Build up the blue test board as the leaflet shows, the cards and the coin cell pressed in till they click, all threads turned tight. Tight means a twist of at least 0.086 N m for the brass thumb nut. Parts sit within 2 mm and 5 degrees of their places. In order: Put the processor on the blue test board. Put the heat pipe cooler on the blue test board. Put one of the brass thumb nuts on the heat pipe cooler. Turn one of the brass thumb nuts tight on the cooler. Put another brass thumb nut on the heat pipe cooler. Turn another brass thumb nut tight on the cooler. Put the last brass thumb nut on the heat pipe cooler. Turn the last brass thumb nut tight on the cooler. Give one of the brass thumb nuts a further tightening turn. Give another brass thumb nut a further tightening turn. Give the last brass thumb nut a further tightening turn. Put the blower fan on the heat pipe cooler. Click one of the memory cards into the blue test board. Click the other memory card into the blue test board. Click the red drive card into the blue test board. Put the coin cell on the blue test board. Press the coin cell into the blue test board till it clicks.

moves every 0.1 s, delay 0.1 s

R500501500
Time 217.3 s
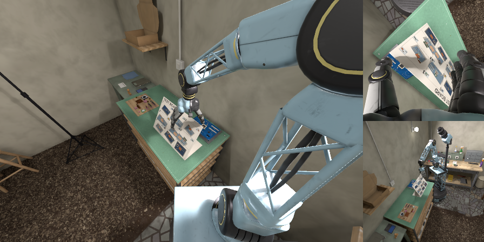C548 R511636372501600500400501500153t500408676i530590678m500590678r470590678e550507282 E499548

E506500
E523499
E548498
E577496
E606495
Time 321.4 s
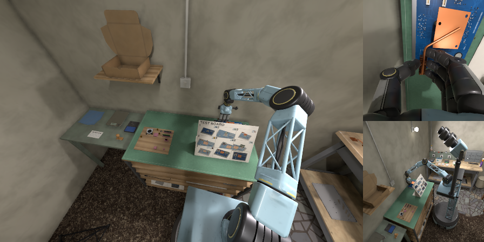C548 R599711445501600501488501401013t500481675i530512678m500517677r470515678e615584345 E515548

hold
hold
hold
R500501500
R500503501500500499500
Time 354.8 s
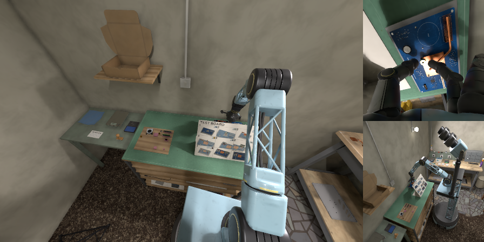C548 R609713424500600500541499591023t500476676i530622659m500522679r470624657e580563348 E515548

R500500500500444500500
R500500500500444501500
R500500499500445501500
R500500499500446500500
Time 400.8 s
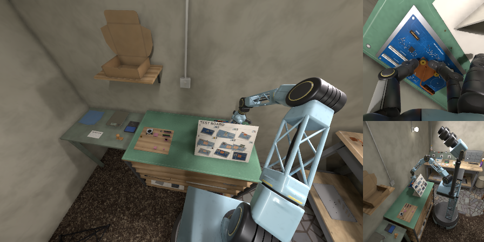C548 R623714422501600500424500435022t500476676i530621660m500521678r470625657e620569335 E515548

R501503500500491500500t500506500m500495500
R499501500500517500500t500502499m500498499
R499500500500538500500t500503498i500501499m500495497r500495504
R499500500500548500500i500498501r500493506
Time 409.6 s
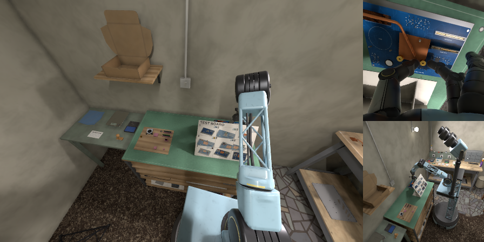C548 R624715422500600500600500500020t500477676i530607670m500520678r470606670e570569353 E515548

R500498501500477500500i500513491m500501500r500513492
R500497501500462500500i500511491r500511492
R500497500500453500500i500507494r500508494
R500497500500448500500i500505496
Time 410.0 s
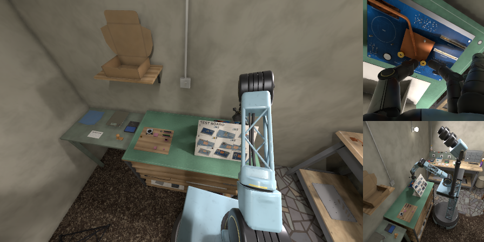C548 R624714422500600500596500528022t500476676i530619662m500521678r470619662e574568352 E515548

R500498500500447500500r500503497
R500499500501447500500i500501499r500502498
R500500500500447501500
R500500499500447501500e522498492
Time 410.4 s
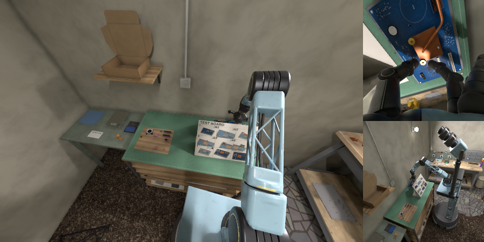C548 R623714422500600500544500590022t500476676i530624658m500521678r470624657e586565347 E515548

R500500500500447500500i500501499
R499500500501447500500
R500499500501447500500
R501500499500448501500
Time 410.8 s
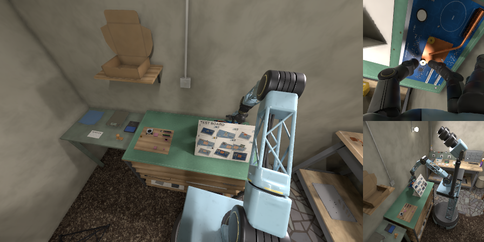C548 R623713422500600500480500598022t500476676i530624657m500521678r470625657e592564345 E515548

R500500500500448500500
R500500500500447500500
R500500500500447500500
R500500499500447501500
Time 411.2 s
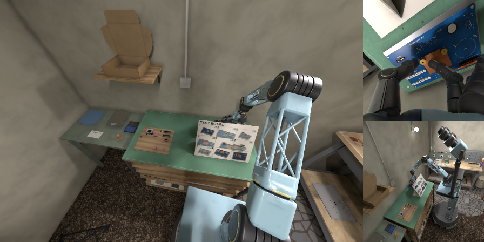C548 R623713422501600500419500558022t500476676i530625657m500521678r470625657e602565341 E515548

R499500500501447501500
R500500499501447501500
R500500500501447500500
R500501500500447500500
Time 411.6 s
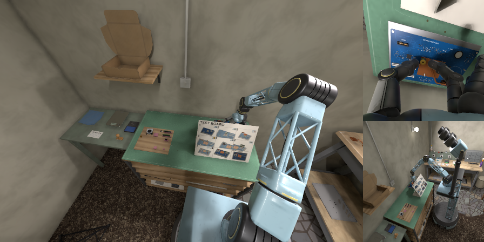C548 R623713422500600500401500487022t500476676i530625657m500521678r470625657e612567337 E515548

R500502500500448500500t500501500
R501504499500455500500t500504500m500496500
R500504499501465500500t500505500m500495500
R499502500501488500500t500505500m500495500
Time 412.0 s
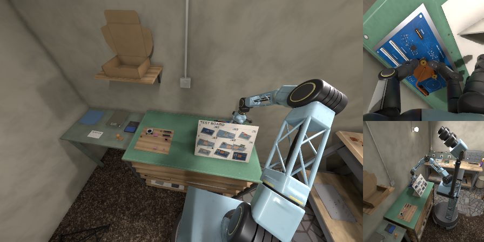C548 R623714422500600500433500426020t500477676i530625657m500521678r470625657e621571334 E515548

R499501500500514500500t500505500m500495500
R499501500499536501500t500502499i500499501m500497499r500499501
R500500500499548500500t500503498i500493506m500495497r500493506
R500500500500552500500
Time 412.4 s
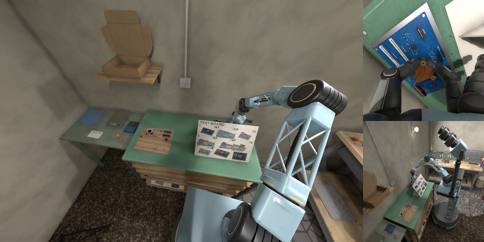C548 R623715422500600500427500432013t500481676i530625657m500516678r470625657e620570335 E515548

R500499501500553500500t500505498i500492506m500494498r500492506
R500500500500553500500t500505499i500492506r500492506
R500499500499554500500i500492506r500492506
R500499500499555500500i500492505r500492505
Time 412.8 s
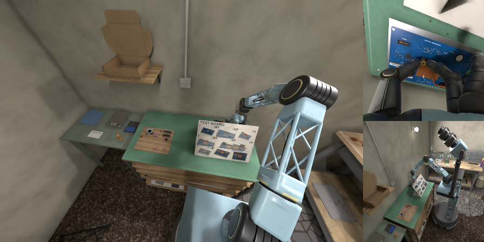C548 R623715422500600500400500499012t500481675i530615664m500516677r470615664e611567338 E515548

R500500500499555500500
R500500500499555499500i500496502r500496503e470496511
R500500500499555499500
R500500501500555500500
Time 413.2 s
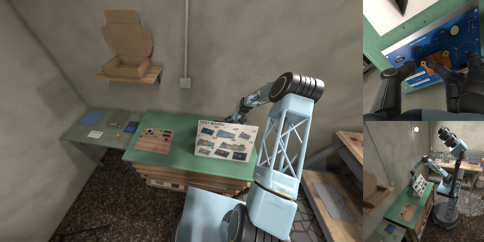C548 R623715422500600500428500569012t500481676i530607670m500516678r470607670e601566342 E515548

R500500500500555500500
R500500500500554500500i500499501r500501499
R500500500499554499500
R500500500499555500500
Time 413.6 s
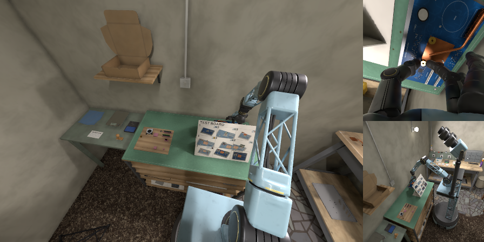C548 R623715422500600500497500600012t500481676i530606670m500516678r470606671e591565346 E515548

R500500500500555500500r500499500
R500500500500554500500
R500500500500553499500
R500500500499551500500e473507509
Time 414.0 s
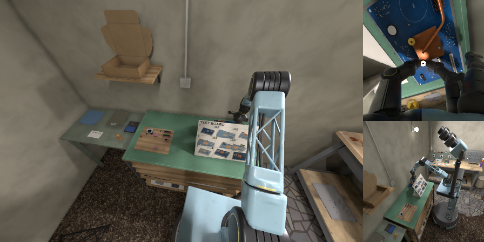C548 R623715422500600500567500574012t500481676i530606671m500516678r470606670e581566350 E515548

R500500500500547500500
R500500500500539500500t500503499m500497499
R501500500500530499500t500501500m500499500
R501500500499520500500t500499500m500501500
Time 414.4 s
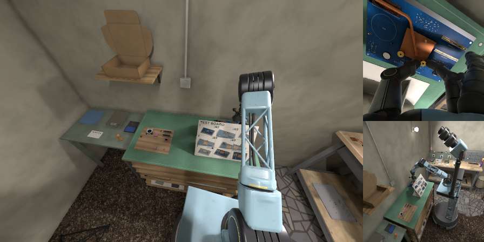C548 R623715422500600500598500517012t500481676i530606671m500516678r470606670e572569353 E515548

R500500500500510500500t500499500
Rt500499500m500501500
Rt500499500m500501500
R500500500t500496500m500504500
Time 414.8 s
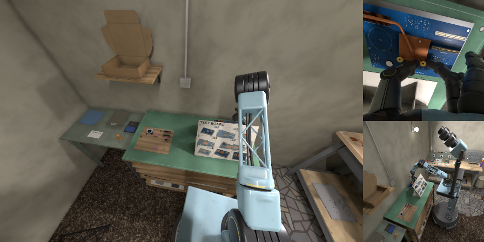C548 R623715422500600500600500498015t500479677i530606671m500517678r470606670e570570353 E515548

hold
Ri500506496r500506496
Rt500499499i500512492r500512492
R500498500500490500500i500514490r500513491
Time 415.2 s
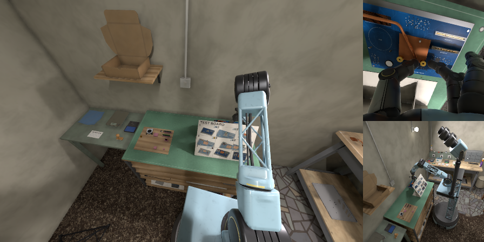C548 R623715422500600500600500499022t500476677i530607670m500521678r470607670e570569353 E515548

R500497500500476500500i500512491r500511492
R500495500500462500500r500508494
R501496500500453500500i500504496
R500497500500449500500i500502498r500502498
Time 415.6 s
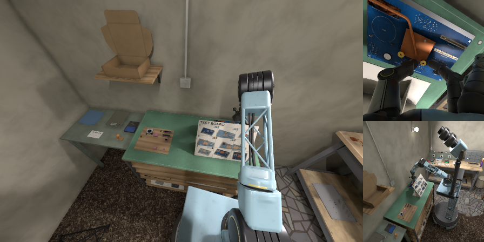C548 R623714422500600500596500528022t500476676i530622659m500521678r470622659e573568352 E515548

R500498500500447500500
R500499500500447500500r500501499
R500500500500447500500r500504496
R500500500500447501500
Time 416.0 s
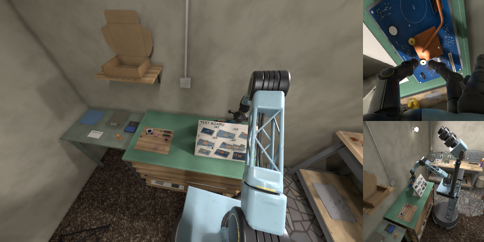C548 R623713422501600500552500585022t500476676i530624657m500521678r470621660e583565348 E515548

R500500500500447501500r500504497
R500499500501447501500
R499500499501447500500r500502498e521499492
R500500499500447500500
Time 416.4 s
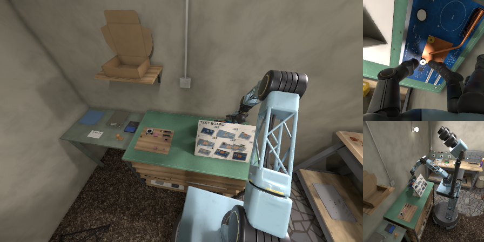C548 R623713422500600500480500598022t500476676i530624657m500521678r470624657e593564345 E515548

R500500500500447500500
R501500500500448500500
R500500499501448501500
R499500500500447501500
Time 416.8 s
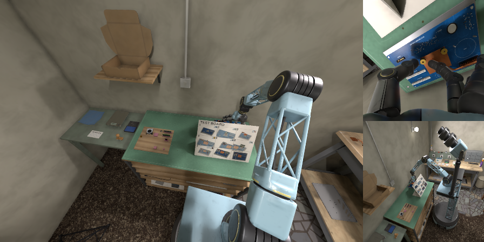C548 R623713422501600500419501559022t500476676i530624657m500521678r470625656e602564341 E515548

R500500500500447500500
R500500500501447500500
R499500499501447501500
R500501499500447501500
